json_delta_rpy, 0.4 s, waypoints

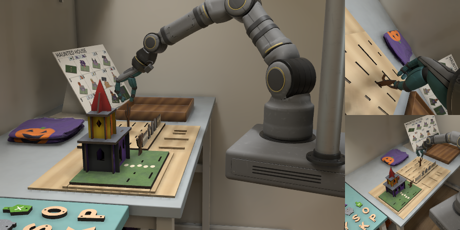R 615 -72 128, 4 -13 -99, 96 29 0, 16, tips 12 25 105, 18 53 106, 3 54 105. Base. Camera -150 1154 415, 42 -87 -23, -90 -43 -1

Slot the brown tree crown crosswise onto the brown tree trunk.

{"arm": {"position": {"x": -0.7, "y": 0.1, "z": -55.7}, "thumb": {"thumb_x": -0.2, "thumb_y": -0.2, "thumb_z": 0.0}, "index": {"index_x": -0.1, "index_y": -0.7, "index_z": 0.1}, "middle": {"middle_x": 0.0, "middle_y": -0.2, "middle_z": -0.1}}, "base": {"forward": 0.1, "left": -0.2, "turn_left": 0.0}}
